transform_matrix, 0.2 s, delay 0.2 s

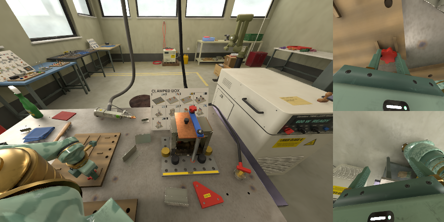R 267 -480 252, -1 0 -100, -91 42 1, 110. L 154 484 41, 0 0 -100, 16 -99 0, 39. Base. Head 33 37. Camera 149 48 611, 67 44 -60, 55 -84 0
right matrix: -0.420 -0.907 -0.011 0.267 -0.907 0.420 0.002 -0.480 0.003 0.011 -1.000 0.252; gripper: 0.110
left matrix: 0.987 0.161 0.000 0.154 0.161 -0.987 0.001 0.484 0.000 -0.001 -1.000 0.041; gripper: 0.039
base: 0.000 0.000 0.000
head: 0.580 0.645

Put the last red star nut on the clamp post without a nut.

right matrix: -0.420 -0.907 -0.011 0.266 -0.907 0.420 0.002 -0.480 0.003 0.011 -1.000 0.252
left matrix: 0.985 0.170 -0.001 0.156 0.170 -0.985 0.001 0.483 -0.001 -0.001 -1.000 0.053; gripper: 0.030
